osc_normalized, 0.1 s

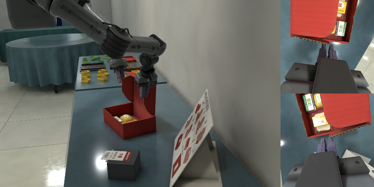R 459 -56 1000, -6 37 -93, 99 17 0, 10. L 405 251 1001, 7 -37 -93, -98 -17 0, 10. Base. Camera 107 -1515 1479, 21 93 -30, 97 -24 -4

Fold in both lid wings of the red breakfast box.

[0.040, 0.009, 0.000, -0.003, 0.001, 0.002, -0.04, 0.041, 0.005, 0.001, 0.000, 0.000, 0.000, -0.02, 0.000, 0.000, 0.000]
